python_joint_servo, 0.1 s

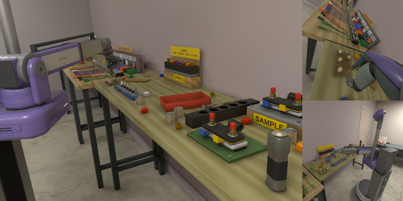R joints -74 92 214 6 -56 -10, 236 783 92, 1 0 -100, 13 99 0, 10, tips 15 27 122, 15 68 123, 7 36 87, -8 32 78, -18 32 70. Torso joints 668. Base. Camera 540 -893 387, -3 96 -29, 100 1 -8
arm.servo_j([-1.299, 1.612, 0.214, 0.100, -0.973, -0.178])
arm.gripper.move(0.010)
arm.move_thumb(0.015, 0.027, 0.122)
arm.move_index(0.015, 0.068, 0.123)
arm.move_middle(0.007, 0.036, 0.087)
arm.move_ring(-0.008, 0.032, 0.078)
arm.move_little(-0.018, 0.032, 0.070)
torso.move(0.668)
base.move(0.000, 0.000, 0.000)

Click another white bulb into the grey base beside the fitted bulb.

arm.servo_j([-1.295, 1.605, 0.238, 0.229, -0.997, -0.383])
arm.gripper.move(0.009)
arm.move_ring(-0.008, 0.032, 0.077)
arm.move_little(-0.018, 0.032, 0.071)
